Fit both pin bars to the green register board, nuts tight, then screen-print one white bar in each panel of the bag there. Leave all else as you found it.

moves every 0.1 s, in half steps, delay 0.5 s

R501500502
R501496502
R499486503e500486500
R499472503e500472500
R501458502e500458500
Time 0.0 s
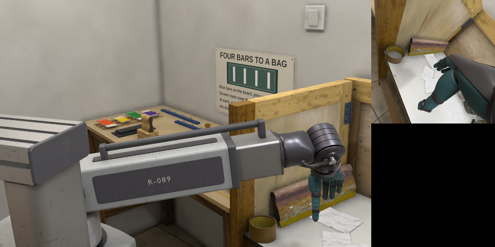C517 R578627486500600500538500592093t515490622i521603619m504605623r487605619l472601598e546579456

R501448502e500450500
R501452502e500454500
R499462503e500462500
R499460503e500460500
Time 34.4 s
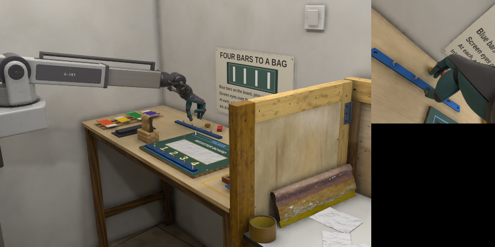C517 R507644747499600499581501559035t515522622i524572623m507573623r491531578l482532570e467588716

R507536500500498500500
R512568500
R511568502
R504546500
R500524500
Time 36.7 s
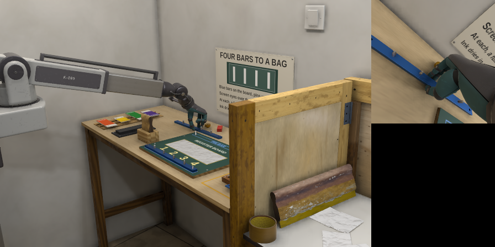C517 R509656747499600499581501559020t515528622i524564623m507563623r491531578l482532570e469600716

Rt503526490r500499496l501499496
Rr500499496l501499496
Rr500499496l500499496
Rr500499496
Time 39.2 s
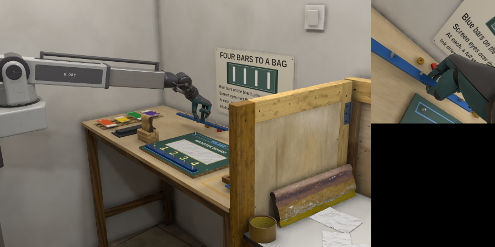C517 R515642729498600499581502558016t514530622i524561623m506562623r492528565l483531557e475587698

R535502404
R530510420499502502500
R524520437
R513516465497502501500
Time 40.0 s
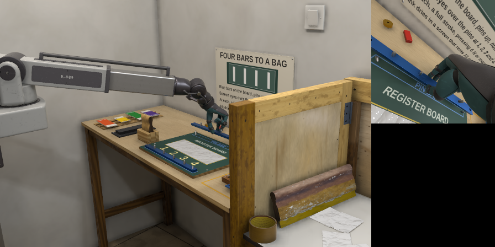C517 R530644689496600496584505554016t515530622i524561623m506562622r492529565l483531556e488589666

hold
hold
R501498503
hold
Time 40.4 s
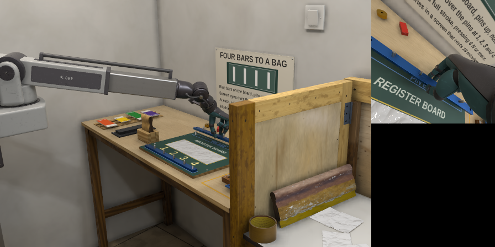C517 R531646686496600495584506554016t515530622i524561623m506562622r492529565l483531556e488589666

hold
hold
R498504499503496502500
R499508497505494503500
R499506497503494502500i497487496m500489495r500500498
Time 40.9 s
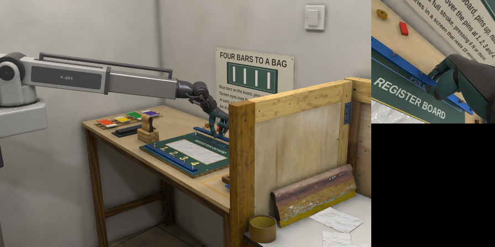C517 R531646686496600495584506554016t515530622i524561623m506562622r492529565l483531556e488589666

R500500500502498501500
hold
hold
R500500500502498501500t503525490m500489496
R500500500502494501500
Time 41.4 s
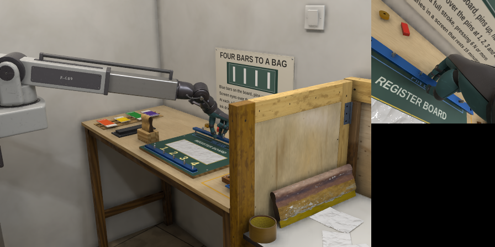C517 R531647686495600497583506556016t515530622i524561623m506562622r492529565l483531556e489590664

hold
hold
R500504500498500499500
R500512500497500498500
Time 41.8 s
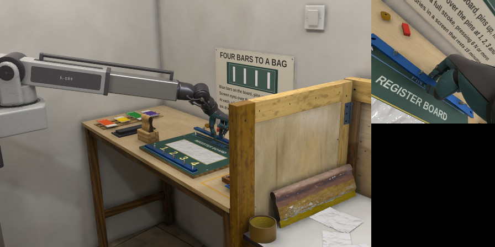C517 R531647686495600498582506556016t515530622i523562623m506562622r492528564l483531556e489591664

R500516500
R500514500
R500508500
hold
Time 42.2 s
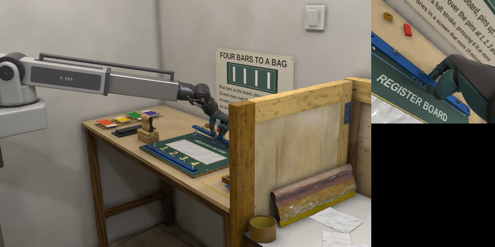C517 R531647686494600498581506559017t515530622i523562623m507562623r492528564l483531556e490591663

hold
Rt502525490i499486496m498488495
R501496503
R501482503
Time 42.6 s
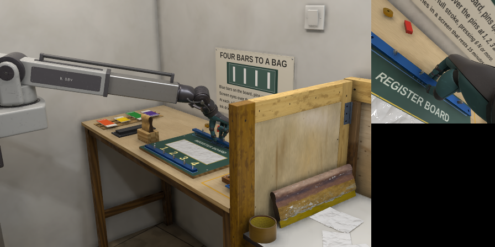C517 R531651686495600497581506559017t515530622i523562623m507562623r492528564l483531556e489594664

R500470500
R500476500
hold
hold
R500498500
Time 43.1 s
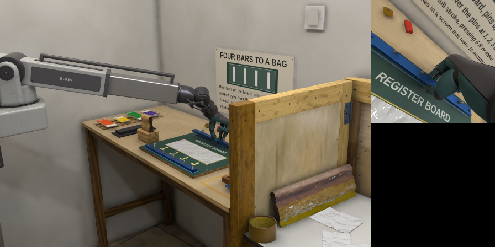C517 R531650686495600497581506559016t515530622i524562623m506562623r492528564l483531556e489594664

hold
R500500500498502499500
R499502502497504498500
R499502502497504498500
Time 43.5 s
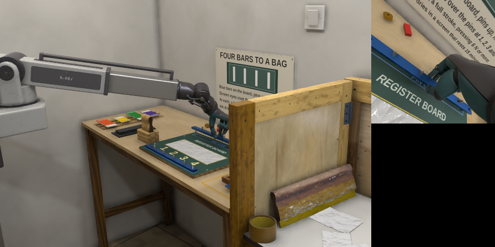C517 R531647686495600497581506559016t514530622i524562623m506562623r492528564l483531556e489590664

hold
hold
hold
R502506501
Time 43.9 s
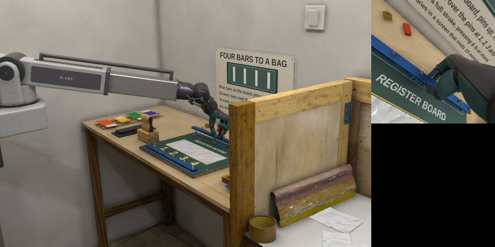C517 R531647686496600496581506558016t514530622i524562623m506562623r492528564l483531556e489590664

R502512501500502500500
R502516501
R500514500
R500508500
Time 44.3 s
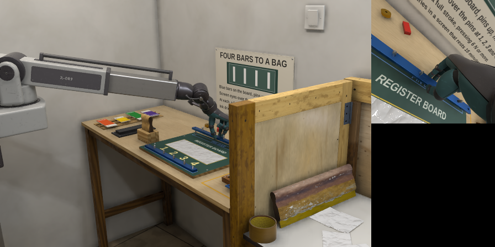C517 R531647686496600495582506557016t514530622i524562623m506562623r492528564l483531556e488590665

hold
hold
R500508500
R500516500
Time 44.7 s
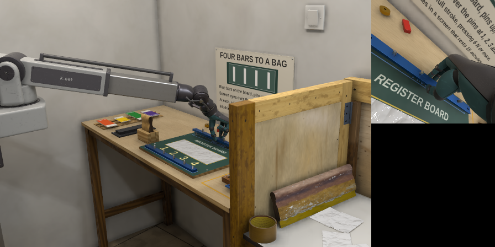C517 R531650686496600495583506556016t514530622i524562623m506562623r492528564l483531556e488592665

R500514500
hold
hold
R500502500t501513496i499493498m500494497r500500499
R500504500t500499500i500499500m500499500r500500501l500500501
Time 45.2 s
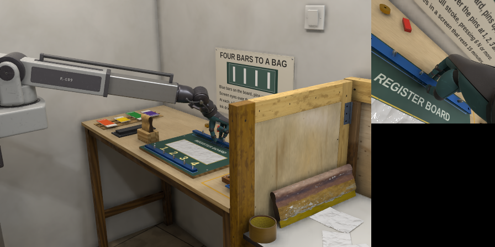C517 R531651686496600495583506556016t514530622i524562623m506562623r492528564l483531556e488594665

Ri500501500m500501500r499500500l499500500
Ri500501500r500500499l500500499
Rt500501499i500501500m500502500r500500499l501500500
Rt500500499i500502500m500503501l501500500
